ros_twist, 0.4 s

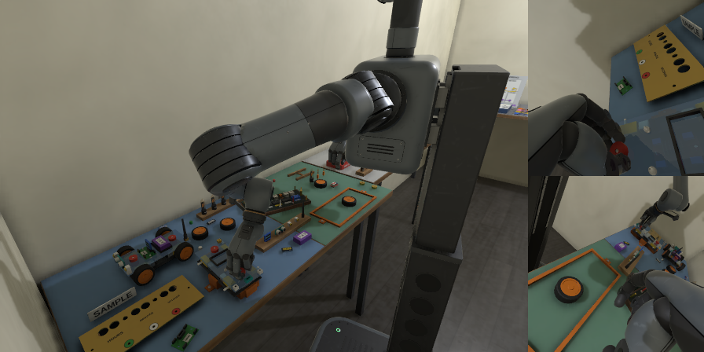R 267 -369 121, 0 1 -100, 12 99 1, 31, tips 17 14 109, 27 79 110, 6 44 75, -13 40 67. L 338 312 67, 1 0 -100, 10 -100 0, 14, tips 19 -33 123, 25 -64 125, 6 -62 124, -14 -43 57. Base. Camera -37 802 632, 46 -78 -42, -87 -49 -4

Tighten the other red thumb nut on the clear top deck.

right_twist: {linear: {x: 0.000, y: 0.000, z: 0.000}, angular: {x: 0.00, y: 0.00, z: 0.00}}
right_gripper: {position: 0.031}
right_thumb: {thumb_x: 0.000, thumb_y: 0.000, thumb_z: 0.000}
right_index: {index_x: 0.000, index_y: 0.000, index_z: 0.000}
right_middle: {middle_x: 0.000, middle_y: 0.000, middle_z: 0.000}
right_ring: {ring_x: 0.000, ring_y: 0.000, ring_z: 0.000}
left_twist: {linear: {x: -0.001, y: -0.002, z: 0.000}, angular: {x: 0.01, y: 0.00, z: -0.72}}
left_gripper: {position: 0.000}
left_thumb: {thumb_x: 0.015, thumb_y: -0.002, thumb_z: 0.005}
left_index: {index_x: -0.002, index_y: 0.001, index_z: 0.002}
left_middle: {middle_x: 0.000, middle_y: 0.006, middle_z: 0.000}
left_ring: {ring_x: 0.000, ring_y: 0.000, ring_z: 0.000}
cmd_vel: {linear: {x: 0.000, y: 0.000}, angular: {z: 0.003}}
